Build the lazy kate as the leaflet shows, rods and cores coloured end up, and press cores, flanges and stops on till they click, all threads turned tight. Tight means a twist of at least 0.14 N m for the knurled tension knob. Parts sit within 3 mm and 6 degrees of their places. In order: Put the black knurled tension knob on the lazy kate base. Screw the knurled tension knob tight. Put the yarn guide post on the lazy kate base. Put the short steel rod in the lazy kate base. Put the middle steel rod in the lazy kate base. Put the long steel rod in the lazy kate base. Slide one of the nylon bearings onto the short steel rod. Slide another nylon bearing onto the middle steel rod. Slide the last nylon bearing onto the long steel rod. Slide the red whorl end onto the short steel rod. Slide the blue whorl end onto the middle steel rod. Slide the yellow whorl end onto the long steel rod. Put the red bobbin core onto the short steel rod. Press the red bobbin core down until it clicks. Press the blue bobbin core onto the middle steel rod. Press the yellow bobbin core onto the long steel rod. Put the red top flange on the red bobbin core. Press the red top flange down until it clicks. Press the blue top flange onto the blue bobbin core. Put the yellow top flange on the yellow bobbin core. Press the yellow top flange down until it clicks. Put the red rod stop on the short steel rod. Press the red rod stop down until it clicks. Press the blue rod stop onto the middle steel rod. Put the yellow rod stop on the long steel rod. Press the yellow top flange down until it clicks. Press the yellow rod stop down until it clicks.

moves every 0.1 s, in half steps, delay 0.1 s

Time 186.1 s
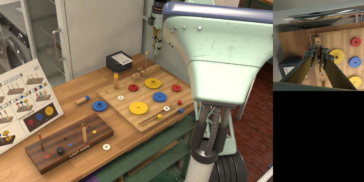C538 R536707620500600501542501409006e554577509

R458436419
R452456406
R447478401
R444492397
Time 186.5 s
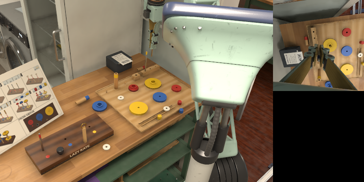C538 R527695603500600502542502409006e551564493

R446506397
R446512397
R444518397
R444518397
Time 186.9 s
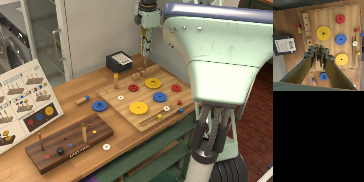C538 R516696582501600502542501409006e547556479

R444518397
R443518399
R439520402
R437520402
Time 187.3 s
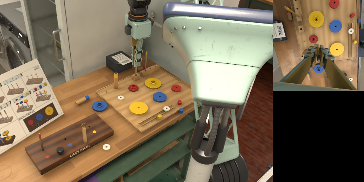C538 R504700561501600502542501409006e542551467

R435520402
R433518405
R432518407
R430520407
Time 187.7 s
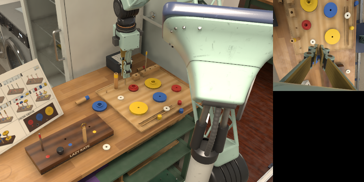C538 R491704542501600502542501409006e537548458

R428520410
R426518410
R424518412
R422520412
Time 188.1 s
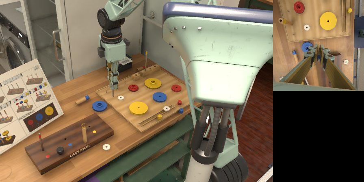C538 R476707523501600502542501409006e530546450

R419520415
R419522415
R419520415
R419520415
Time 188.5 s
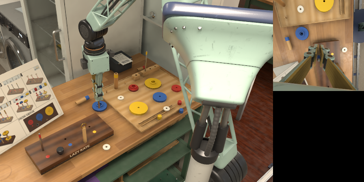C538 R460711506502600502542501409006e522547444

R419518415
R419520417
R419520419
R424520422
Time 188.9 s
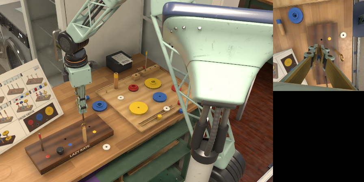C538 R444715489501600502542501409006e512549438

R441514440
R460508459
R481506481
R493504493
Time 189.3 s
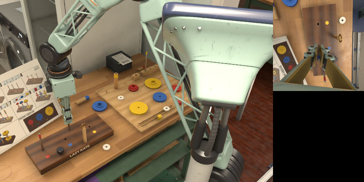C538 R433717477501600501542501409006e507551435

hold
hold
R497506496
R495510491
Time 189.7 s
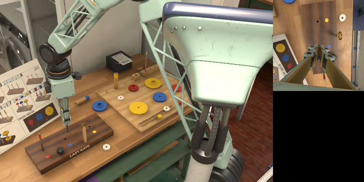C538 R433718477500600500542500409006e507551435

R489512481
R486510476
R489512479
R494512487
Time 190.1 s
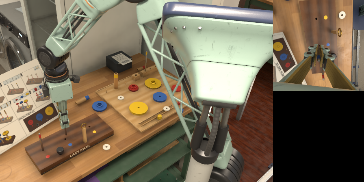C538 R431720473500600500542500409006e504552434

R497512494
R498512498
R500514500
R500516500
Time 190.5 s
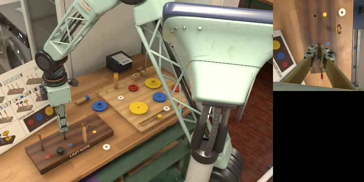C538 R430723472500600500542500409006e502553435

R500522500
R498528500
R500526500
R500518500
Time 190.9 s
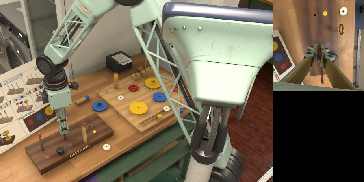C538 R430728472500600500542500409006e499555436

hold
hold
R500502500
hold
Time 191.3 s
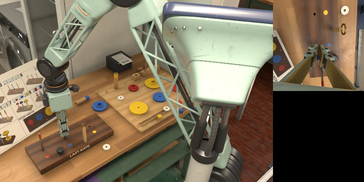C538 R430729472500600500542500409006e499555437

R500502500500500500512
hold
hold
hold
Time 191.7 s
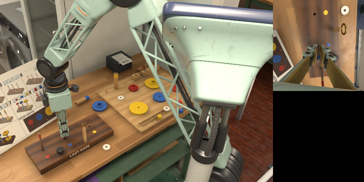C538 R430730472500600500542500409018e498555437

hold
hold
hold
hold
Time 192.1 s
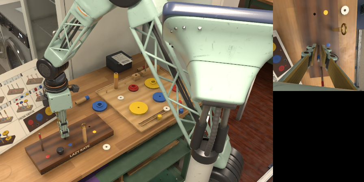C538 R430730472500600500542500409018e498555437

R500480500
R500460500
R500442500
R498434500
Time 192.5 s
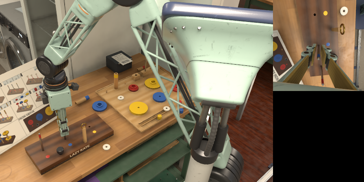C538 R430724472500600500542500409018e503552434

R500416500
R503400504
R516410524
R531430548500500498504
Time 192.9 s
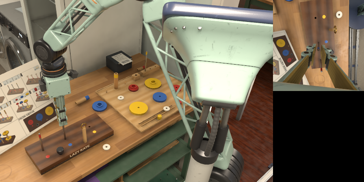C538 R431706473499600501543501409018e513546430

R549454574
R560470588
R565484600
R566492602
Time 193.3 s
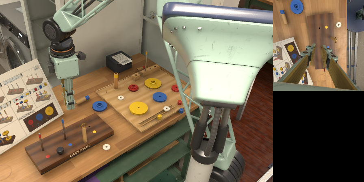C538 R441697488499600500543500410022e522544435

R565496600
R567498599
R567498599
R568498601
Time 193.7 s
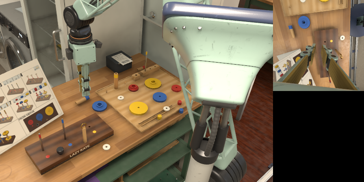C538 R454696508499600499543499410022e527545443

R566498602
R566498602
R567498599
R567498599
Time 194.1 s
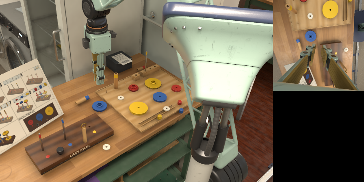C538 R468695528499600499542499409022e531547453

R568498601
R566498602
R568500601
R567500599
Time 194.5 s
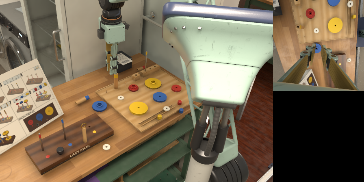C538 R481694548499600499542499409022e535550463

R567500599
R566498602
R566498602
R568500601
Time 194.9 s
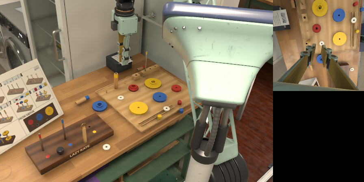C538 R494693568499600499543499410022e539555475

R567498599
R568498601
R566500602
R566504602
